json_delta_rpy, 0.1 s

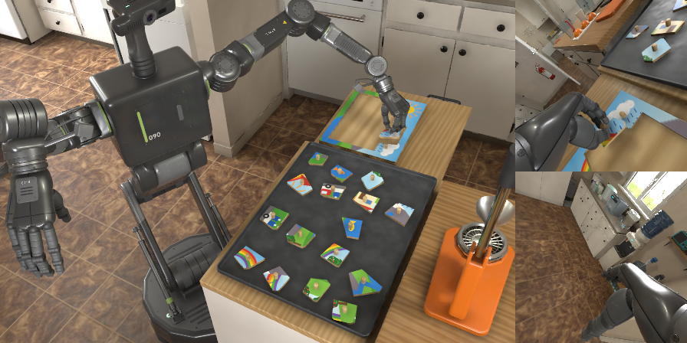R 529 -348 461, 0 0 -100, 92 -39 0, 96, tips 15 -12 123, 21 106 124, 4 106 125, -13 107 122, -28 104 102. L 261 711 40, 1 0 -100, -99 -11 -1, 5, tips 15 -34 124, 24 -54 125, 6 -55 125, -10 -41 61, -22 -41 55. Base. Camera 1195 -278 1102, -66 32 -68, 51 86 -8

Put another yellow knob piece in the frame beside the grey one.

{"left": {"position": {"x": -1.1, "y": 0.9, "z": -5.1}, "grip": 0.00}}
